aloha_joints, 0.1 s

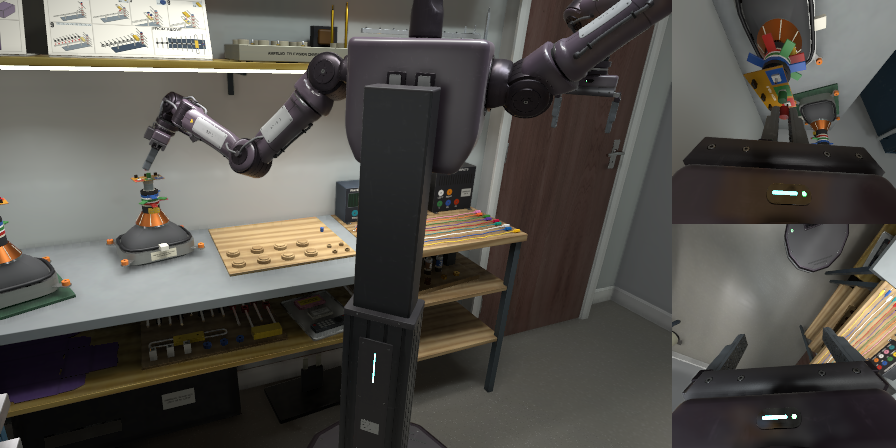R joints 27 134 -5 135 -77 46 139, 286 -360 506, 0 0 -100, 19 98 0, 110. L joints -16 39 78 77 -8 -93 60, 61 836 308, -31 38 -87, -78 -62 1, 13. Torso joints 899. Base. Camera -1006 -219 661, 87 34 -36, 38 -93 3
[-0.275, 0.677, 1.370, 1.339, -0.138, -1.627, 1.046, 0.11, 0.471, 2.345, -0.079, 2.352, -1.339, 0.811, 2.423, 1.00, 0.899, 0.000, 0.000, 0.000]

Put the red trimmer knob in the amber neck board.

[-0.298, 0.720, 1.383, 1.246, -0.111, -1.592, 1.060, 0.00, 0.470, 2.346, -0.079, 2.351, -1.339, 0.809, 2.422, 1.00, 0.899, 0.000, 0.000, 0.000]
